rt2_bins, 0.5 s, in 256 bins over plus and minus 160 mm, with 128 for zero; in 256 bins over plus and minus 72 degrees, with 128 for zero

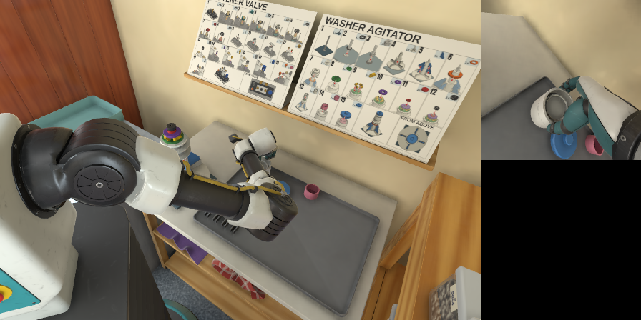R 396 -588 102, 0 0 -100, 86 -51 0, 79, tips 15 1 125, 24 95 126, 6 95 125, -10 40 61, -21 40 55. Base. Camera -299 -286 820, 70 -22 -68, -27 -96 3

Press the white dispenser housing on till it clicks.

0 128 128 146 128 128 128 85 128 128 128 128 128 128 128 128 128 128 129 125 127 130 125 128 128 128
